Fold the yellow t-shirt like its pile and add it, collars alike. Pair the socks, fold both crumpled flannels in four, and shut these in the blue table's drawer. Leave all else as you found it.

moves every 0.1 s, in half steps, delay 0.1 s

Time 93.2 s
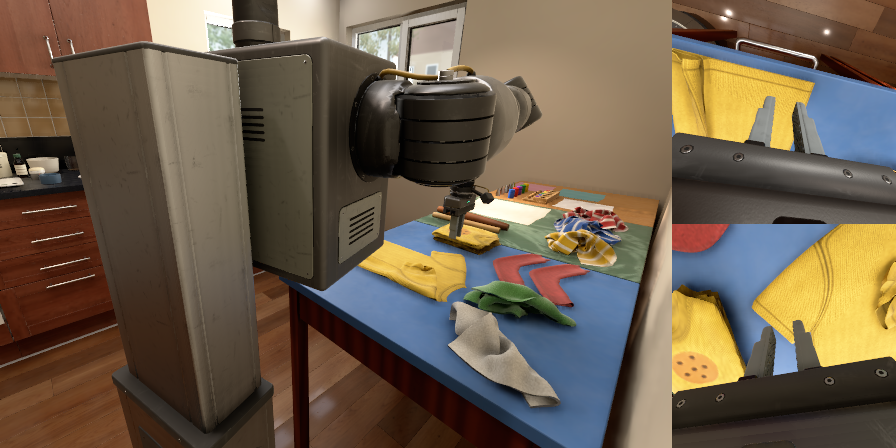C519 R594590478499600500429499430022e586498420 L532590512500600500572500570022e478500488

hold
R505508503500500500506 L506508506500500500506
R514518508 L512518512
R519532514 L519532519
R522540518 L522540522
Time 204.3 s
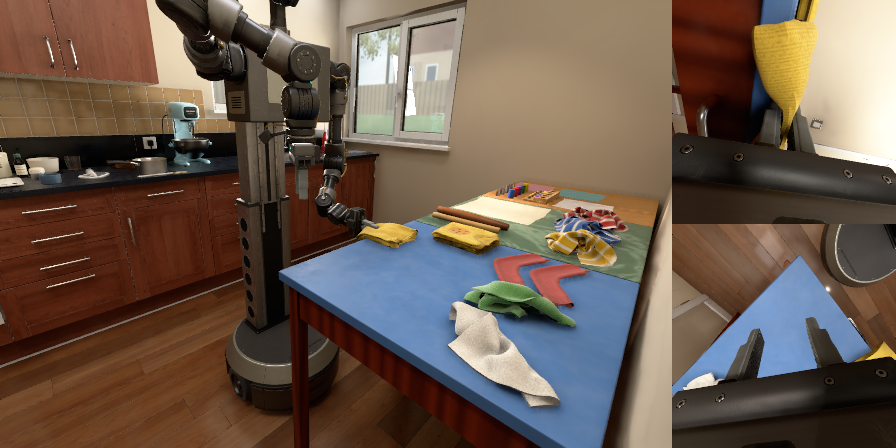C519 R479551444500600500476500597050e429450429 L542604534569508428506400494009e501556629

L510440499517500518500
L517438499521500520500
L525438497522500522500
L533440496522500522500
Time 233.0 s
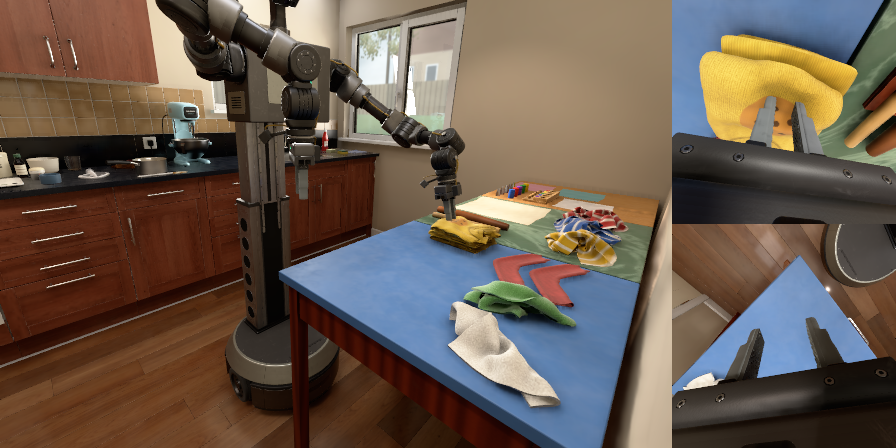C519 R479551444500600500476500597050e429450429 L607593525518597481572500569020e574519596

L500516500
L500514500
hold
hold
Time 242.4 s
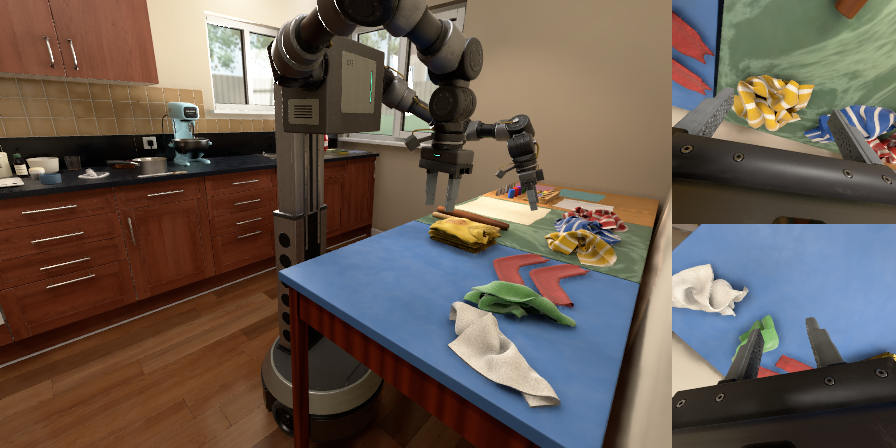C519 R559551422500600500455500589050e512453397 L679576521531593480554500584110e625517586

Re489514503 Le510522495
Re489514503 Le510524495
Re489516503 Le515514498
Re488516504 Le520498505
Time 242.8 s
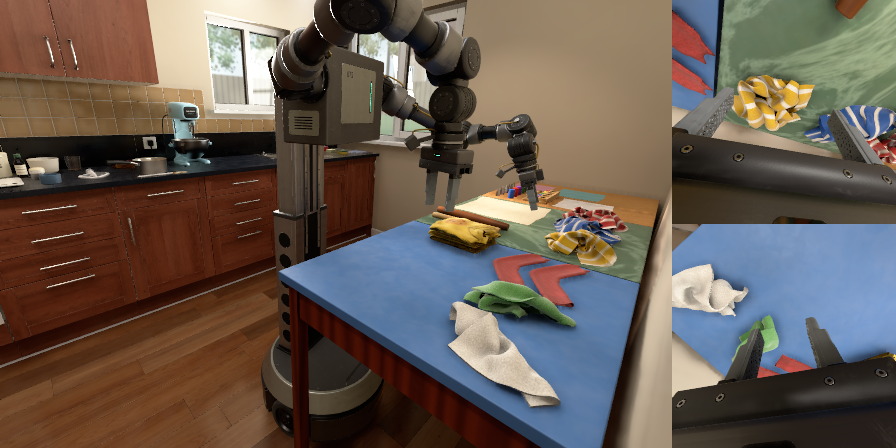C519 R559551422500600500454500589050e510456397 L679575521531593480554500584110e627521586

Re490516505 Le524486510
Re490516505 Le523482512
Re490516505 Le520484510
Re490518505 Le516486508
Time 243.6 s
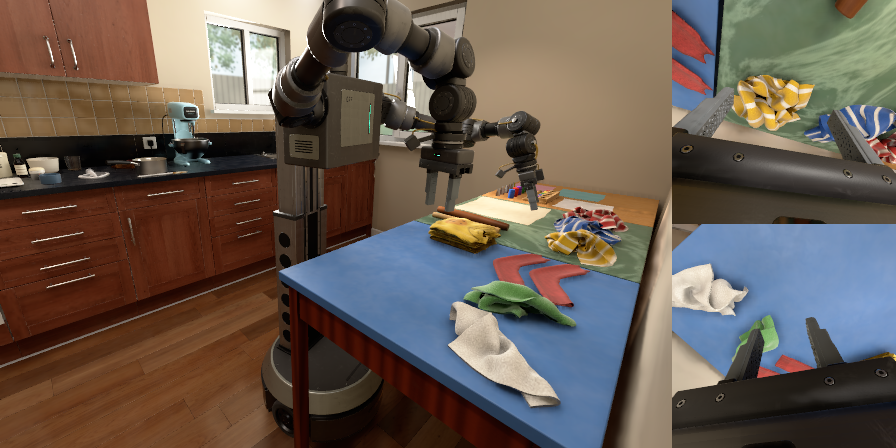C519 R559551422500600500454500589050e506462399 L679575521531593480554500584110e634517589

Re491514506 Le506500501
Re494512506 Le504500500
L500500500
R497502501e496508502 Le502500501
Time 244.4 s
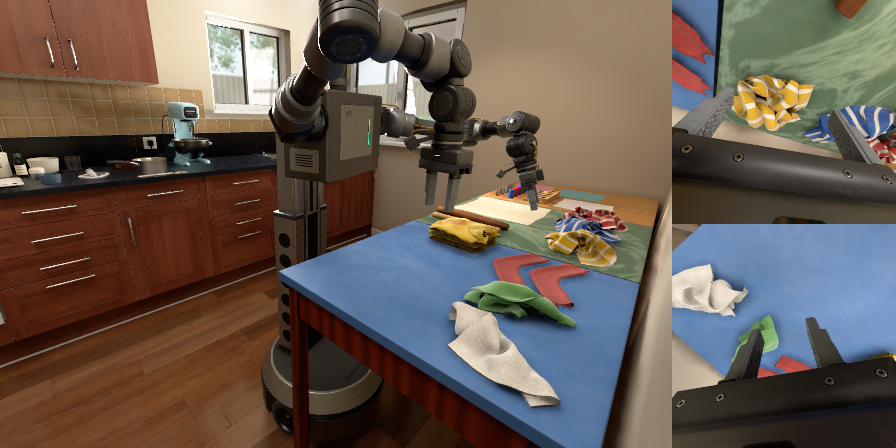C519 R559551422500600500454500589050e504465401 L679576521531593480554500584110e635517589

R502502501500500500480 L498502499500502500460
R506504501500496500500 L497502493503508499460
R512506503500492500500e512492512 L496502488504514500460e502488489
R520510505500488500500e519486519 L491502480507524500460e503476483
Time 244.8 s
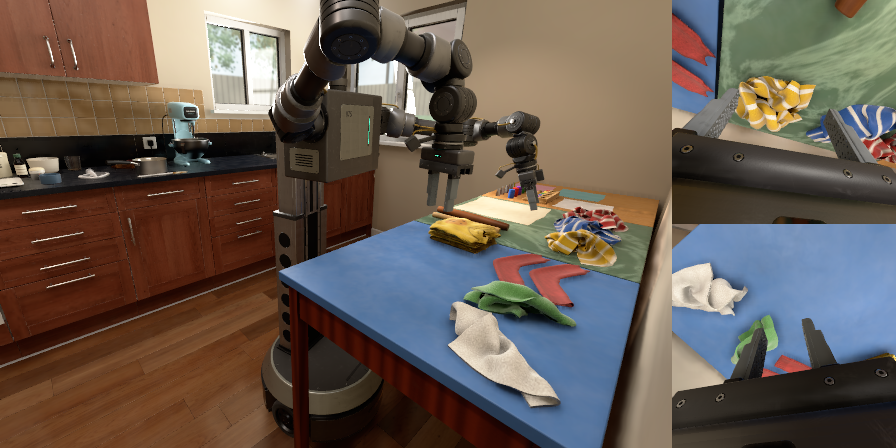C519 R560552423500600500452500588030e505465401 L679576520530593480558499581086e635517588

R526510507500484500500e525488520 L489502475509532501465e504470479
R530512509500482500500 L486502473512538500500e501472475
R530514509500480500500 L488502474512538500500e501468471
R530514509500480500500 L488504474512538500500e501470468
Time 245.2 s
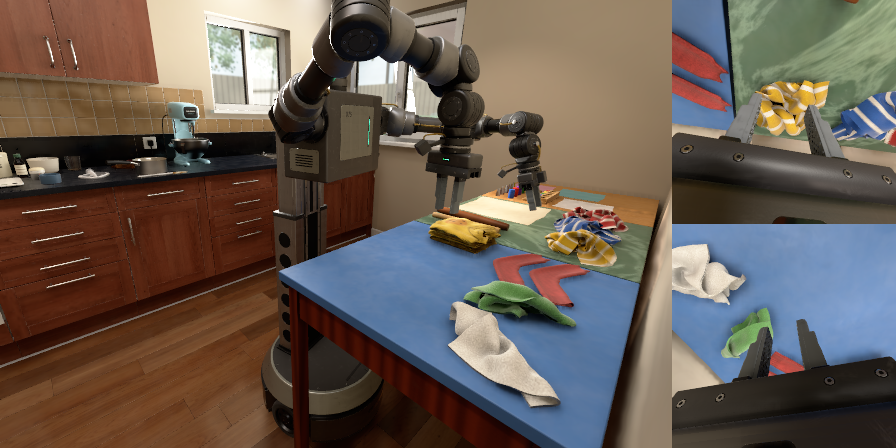C519 R566554424499600500442500582030e511464405 L676576515526595480576493565051e636511584

R530514509501482498500e520502510 L488504474512538500500e499468467
R530512509501482498500e526510511 L487504476512538500500e497468466
R530514509500482500500e530520509 L487502476512538500500e496468465
R530512509500480500500e530520509 L487502478511536502500e496472465
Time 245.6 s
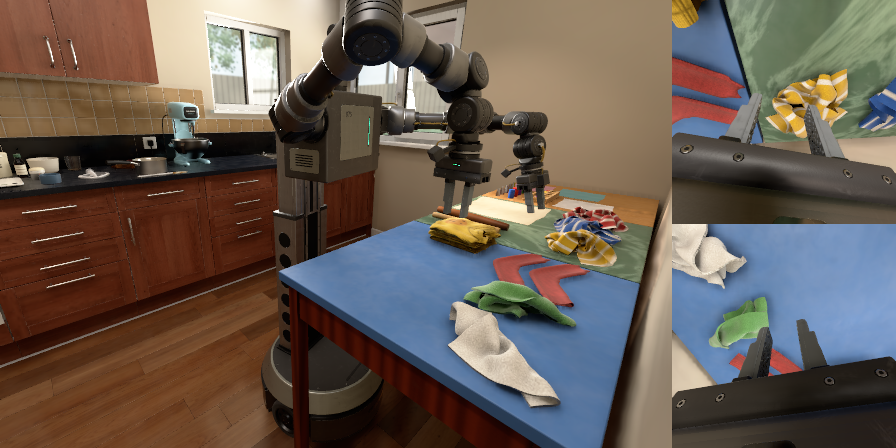C519 R572556426500600500432500574030e517466407 L674577510520596482590489543051e635505577

R530514509500482500500 L486504477511536502500e495476466
R530514509498482499500 L486504480512536500500e493478461
R529512510498482499500 L486502480512538500500e492478463
R529512510500480500500 L485502482512538500500e491478464
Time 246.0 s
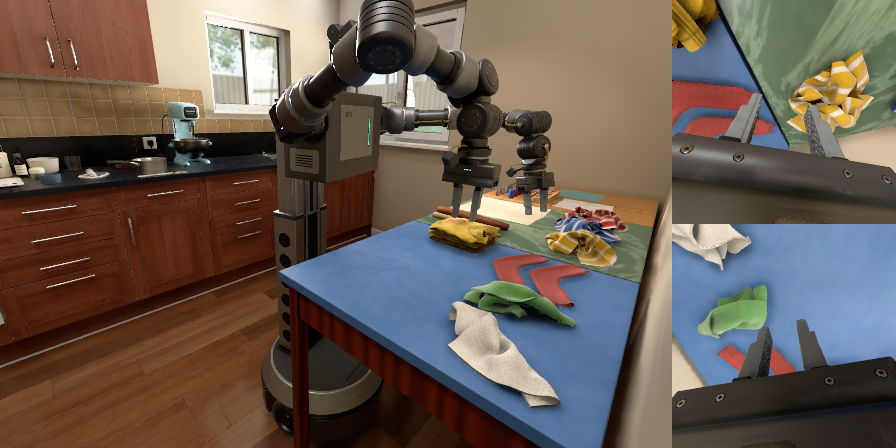C519 R578559428500600500424500565030e522468410 L671578506516598485598487518051e634500570

R529514510500480500500 L484504483512538500500
R532514510500480500500 L484504483510538499500
R532512510501478498500 L484504483509538501500
R530512511501476498500 L483504485507538500500
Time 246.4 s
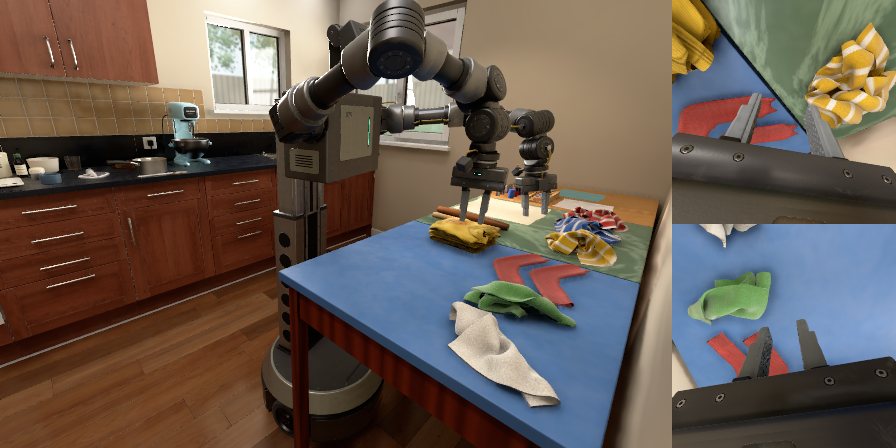C519 R584562429500600500415500553030e528470414 L668579503512599488599487491051e632498564

R530512511500476500500 L483504485505538499500
R530514511500474500500 L483504485505538499500
R532512512500474500500 L485506486505538499500
R532512512498474499500 L486506485505540499500
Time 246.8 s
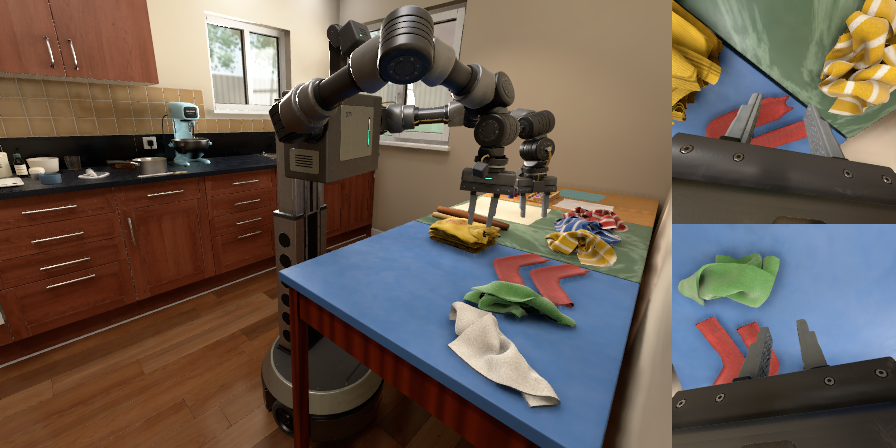C519 R590564432500600500407500537030e533472418 L665580500510599489593487466051e631497560

R533512511498474499500 L485506486505540499500
R532514512500474500500 L485504486505538499500
R530512511500474500500 L485504486505538499500
R530514511500474500500 L487504487505538499500
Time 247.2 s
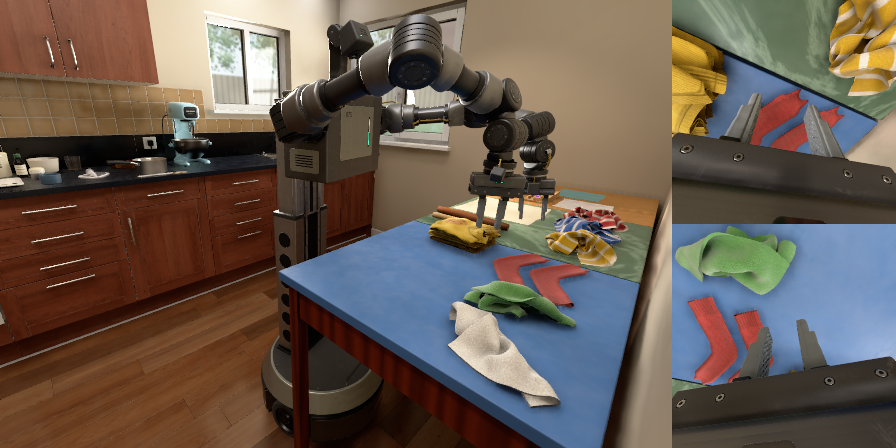C519 R596567434499600500402499520030e539474423 L662581497508599490580488442051e630496556

R530512511501474498500 L487506487505538499500
R530512511501474498500 L487504487505538499500
R530512511500474500500 L487504487507540497500
R529514510498474499500 L487504487505540499500
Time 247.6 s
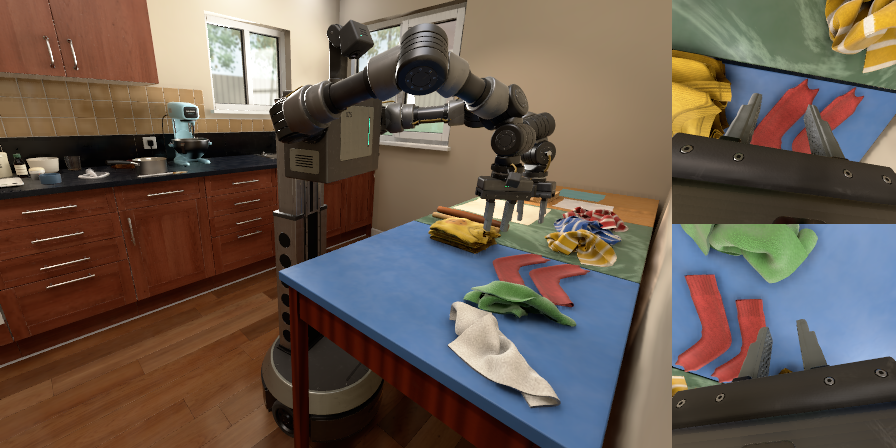C519 R602569436500600500400500503030e544476429 L660582495507599492562490422051e628496552

R528514512498474499500 L487504487505540499500
R526512511500474500500 L488504488505538499500
R526512511500472500500e522522522 L485504486504538500500
R525512508500470500500e519526519 L486504489504538500500
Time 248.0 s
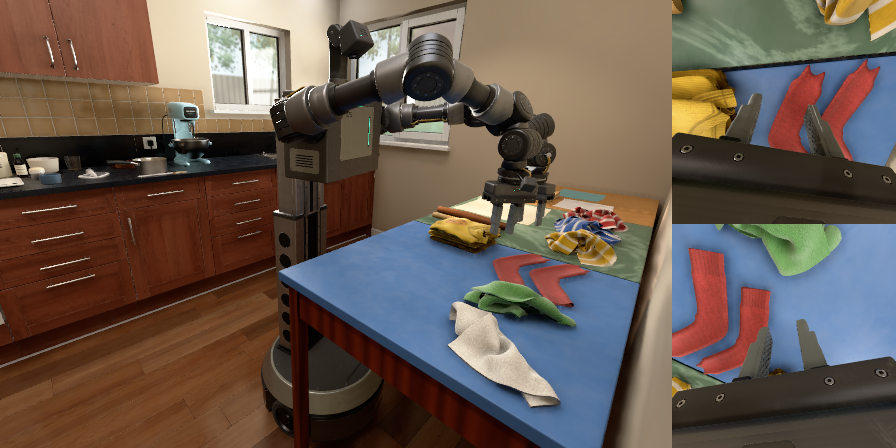C519 R608572438500600500401500484030e548479434 L657583492506600494539493408051e627495548

R524514510500470500500e519528519 L486504489503538502500
R524512510500470500500e519524523 L486504489503538502500
R525514513500470500500e516522524 L486504489503540502500
R524512510498470499500e518522528 L486504489504540500500
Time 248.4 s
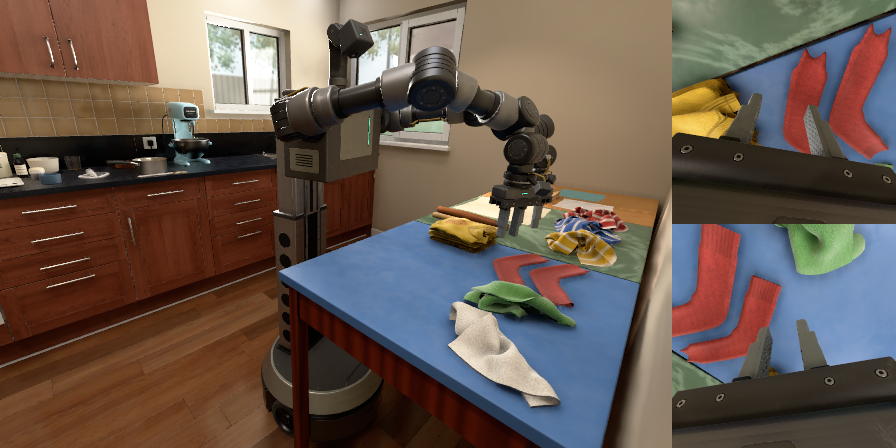C519 R613574440500600500407500464030e552484439 L655584490503600496513495401051e625494545

R523512509500470500500e516526524 L486502489504538500500
R523512509500470500500e517526526 L487502490502538501500
R523514509501470498500e517528526 L486502489502540501500
R523514509500470500500 L486504492503540502500
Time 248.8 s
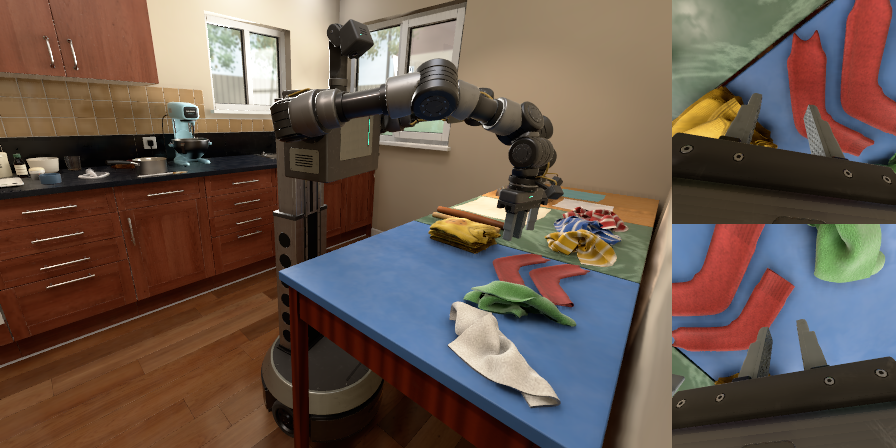C519 R617577442500600500416500446030e556489444 L652584488502600497487497401051e623493542

R520512510500472500500 L486504492503538502500
R518512509498474499500 L488504493504534500500
R515510507498478499500e512522523 L489502495503530499500
R511506505500482500500 L491500495502522501500e496508491
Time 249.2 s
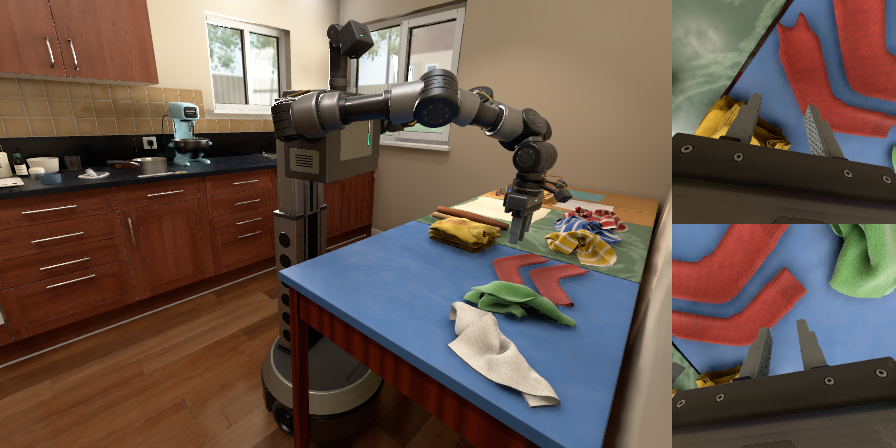C519 R621579444500600500427500432030e559493450 L650585486501600500464500407051e621492538

R508504502500488500500 L493500496502516501500
R505504503
hold
L500498500500500500500
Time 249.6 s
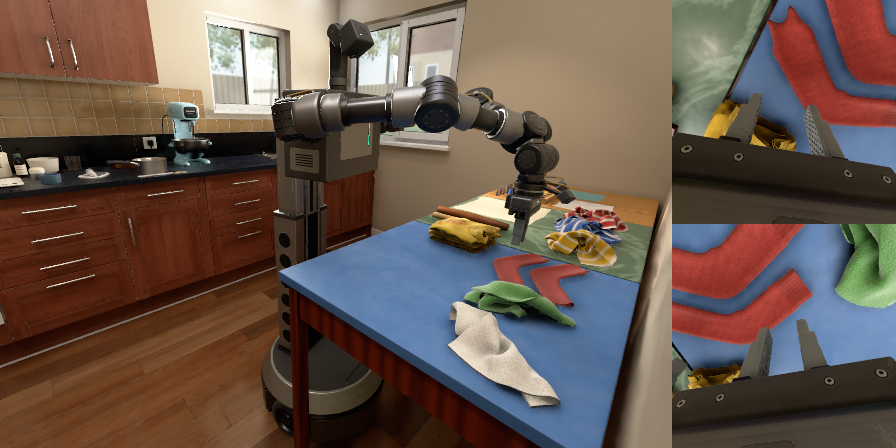C519 R622580444500600500431500428030e560495452 L649585486500600500457500410051e621493537

hold
L500500500
L496502502501502503480
L492502505502506504500
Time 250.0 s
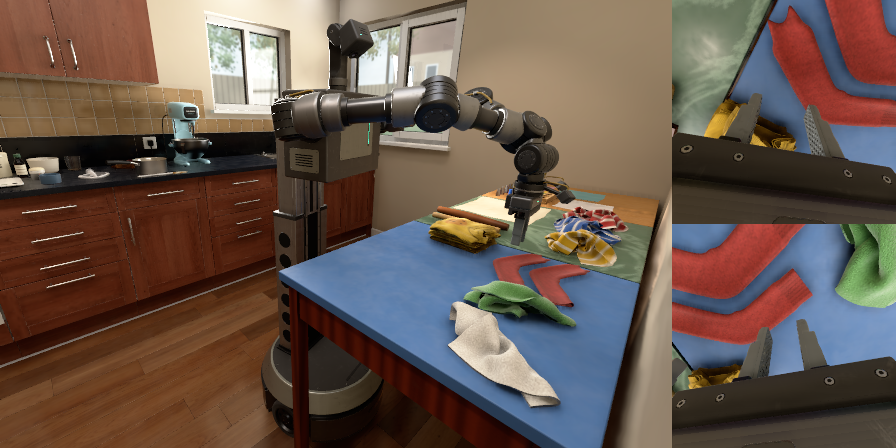C519 R622580444500600500431500428030e560495452 L649585486500600500457500410051e620493537

L485502510505512508500
L477502514507518511500
L474504517510522515500
L471504517510522515500
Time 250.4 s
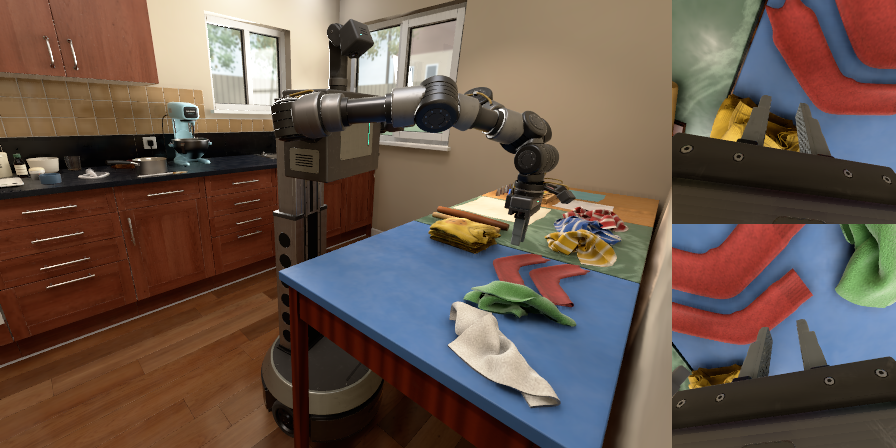C519 R622580444500600500431500428030e560495452 L645586488493600505447501415031e619494536

L472506516510522515500
L472506518510522515500
R500500500500498500500 L475504518510522515500
L478502517509518512500
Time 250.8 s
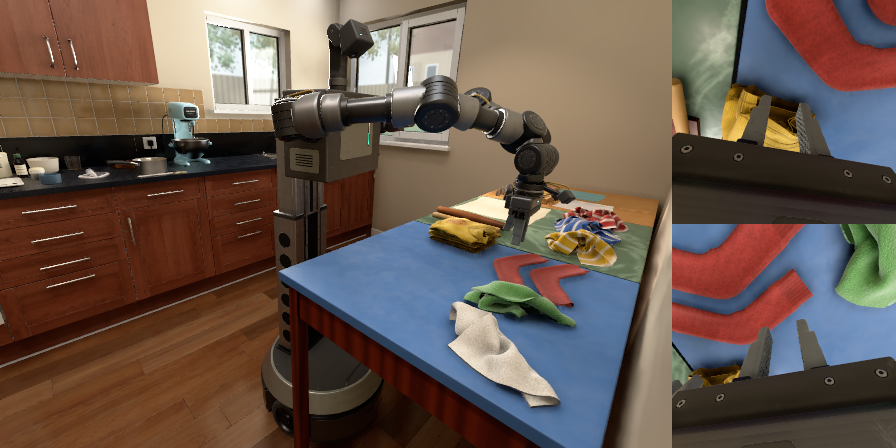C519 R622580444500600500431500428030e560495452 L640587492484598513435500424031e617494532

L481502512508516510500
L485502510505512508500
L491502506504508505500
hold
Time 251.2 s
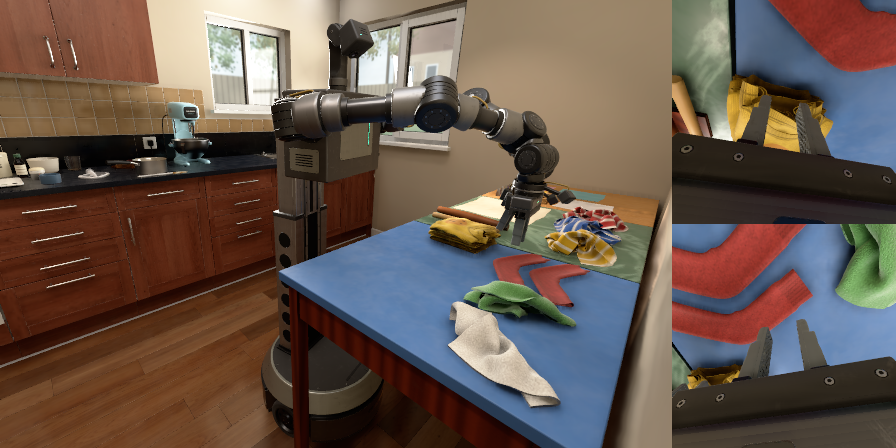C519 R622580444500600500431500427030e560495452 L637587494480596519429499430031e615495529

hold
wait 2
L498506499499500502486
L498512499501500503500
L497520501
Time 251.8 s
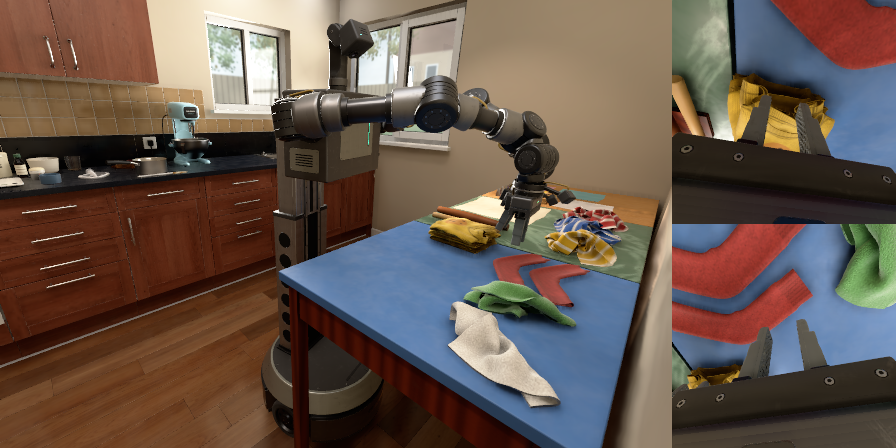C519 R622580444500600500431500427030e560495452 L637588494480596519428499430019e614496528

L497526501503500502500
L496526502503500502500
L496524502502500504500
L496520502502500504500
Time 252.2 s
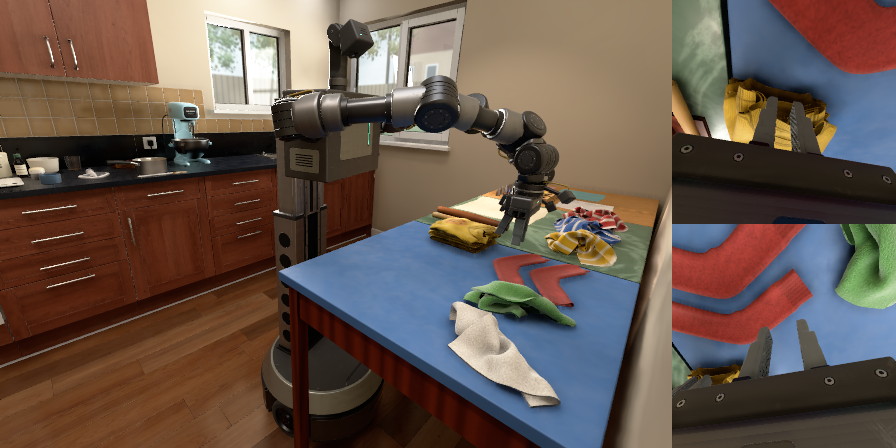C519 R622580444500600500431500427030e560495452 L636593494478595521428499430017e613501526

L497520505502500504500
L493516508
L488516512
L485512514
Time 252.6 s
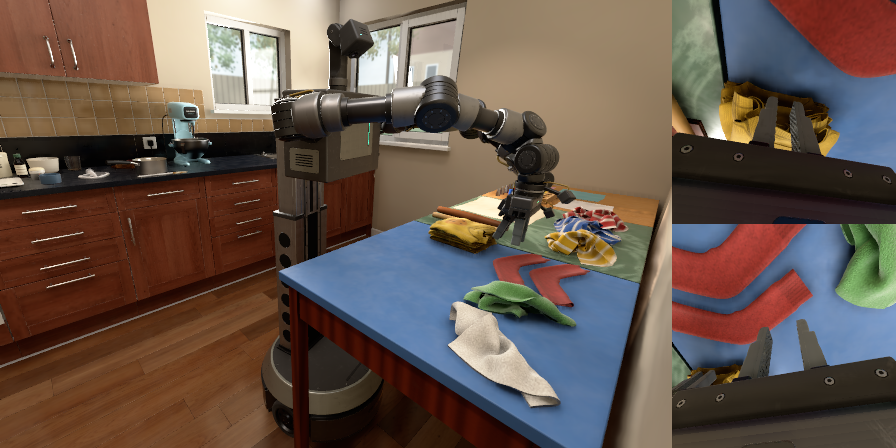C519 R622580444500600500431500427030e560495452 L635597495476595522428498430017e613503526

L485508514
L488504512
L490502508
hold
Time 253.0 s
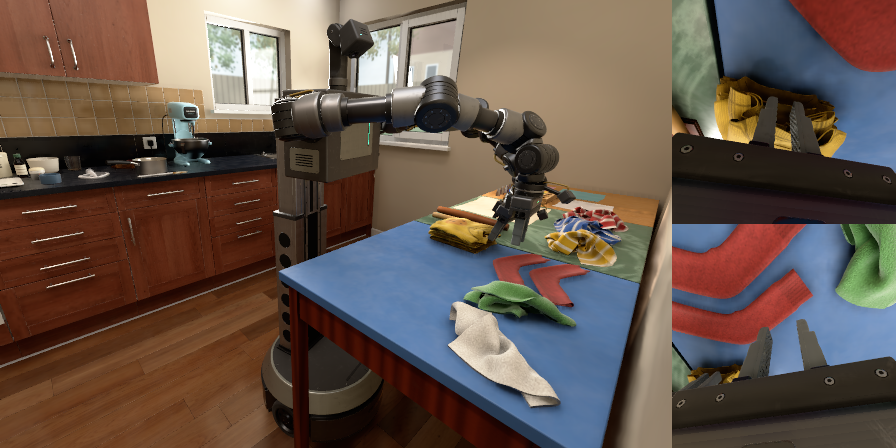C519 R622580444500600500431500427030e560495452 L633598498476595522428498430017e616502530

hold
hold
L499498502500500500540
L499498502500500500540
L500500500500500500540
